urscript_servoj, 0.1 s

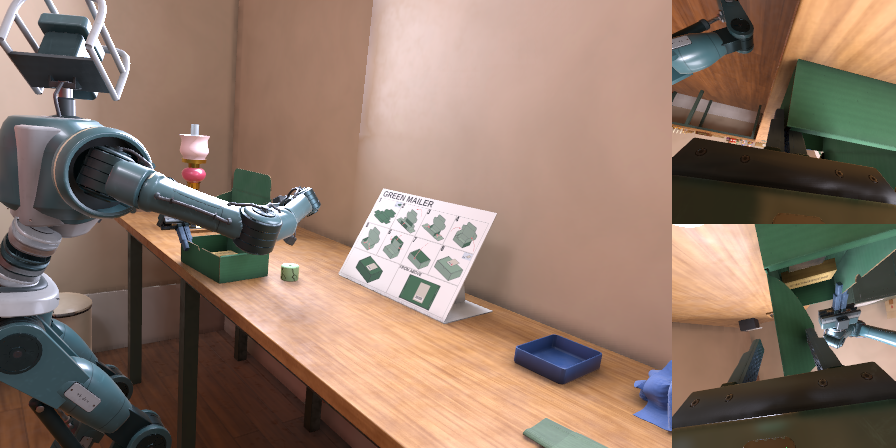R joints 67 41 -67 83 -52 58 -66, 531 -60 939, 2 91 -42, -100 2 0, 60. L joints 45 59 -58 119 96 -59 136, 375 112 839, 0 -69 -72, 100 1 -1, 3. Torso joints 321. Base. Camera -254 -1270 1226, 64 74 -19, 76 -64 8
servoj([1.1699, 0.7130, -1.1708, 1.4491, -0.9010, 1.0110, -1.1569]) # right
rq_move(116) # right
servoj([0.7881, 1.0281, -1.0165, 2.0779, 1.6815, -1.0294, 2.3794]) # left
rq_move(248) # left
set_torso([0.321])
set_base([0.000, 0.000, 0.0000])

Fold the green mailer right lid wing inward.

servoj([1.1679, 0.7365, -1.1605, 1.4559, -0.8905, 1.0273, -1.1636]) # right
servoj([0.7876, 1.0241, -1.0167, 2.0730, 1.6878, -1.0319, 2.3673]) # left
rq_move(255) # left
